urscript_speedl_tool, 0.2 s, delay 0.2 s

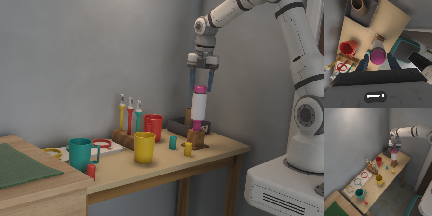R 174 412 1956, 0 100 0, 96 0 -27, 54. Base. Camera 645, 2 25 97, 100 -7 0

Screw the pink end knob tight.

speedl(in_tool([0.001, 0.000, -0.003, 0.00, -0.01, -0.70]), a=5)
rq_move(222)
set_base([0.000, 0.000, 0.00])
